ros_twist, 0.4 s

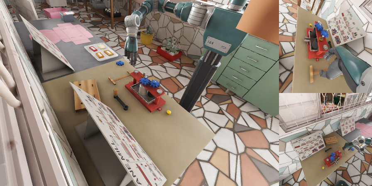R 419 -340 133, 0 0 -100, 70 72 0, 45, tips 15 17 124, 24 77 125, 6 77 125, -10 40 66, -21 39 59. Base. Camera 976 153 592, -57 -42 -71, -67 74 11

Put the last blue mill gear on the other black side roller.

twist: {linear: {x: -0.064, y: -0.242, z: -0.093}, angular: {x: 0.00, y: -0.01, z: 0.47}}
gripper: {position: 0.045}
thumb: {thumb_x: 0.000, thumb_y: 0.000, thumb_z: 0.000}
index: {index_x: 0.000, index_y: 0.000, index_z: 0.000}
middle: {middle_x: 0.000, middle_y: 0.000, middle_z: 0.000}
ring: {ring_x: 0.000, ring_y: 0.000, ring_z: 0.000}
little: {little_x: 0.000, little_y: 0.000, little_z: 0.000}
cmd_vel: {linear: {x: 0.000, y: 0.000}, angular: {z: 0.000}}
